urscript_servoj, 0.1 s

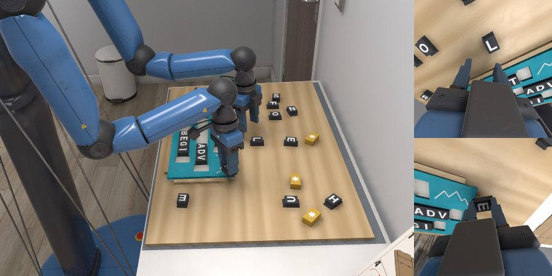R joints -19 5 100 -5 -104 -12, 456 -105 859, 4 -7 -100, 49 -87 8, 33. L joints -14 14 87 -1 -97 -29, 526 109 849, 7 1 -100, -68 -74 -5, 49. Torso joints 728. Base. Camera 443 -947 1590, -4 80 -60, 100 1 -6
servoj([-0.3305, 0.0940, 1.7422, -0.0798, -1.8153, -0.2033]) # right
rq_move(166) # right
servoj([-0.2463, 0.2467, 1.5122, -0.0241, -1.6901, -0.5013]) # left
rq_move(122) # left
set_torso([0.728])
set_base([0.000, 0.000, 0.0000])

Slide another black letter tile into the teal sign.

servoj([-0.4114, 0.0446, 1.7984, -0.1071, -1.8286, -0.4810]) # right
rq_move(190) # right
servoj([-0.1369, 0.3596, 1.3477, -0.0299, -1.6015, -0.3118]) # left
set_base([0.000, 0.000, -0.0001])
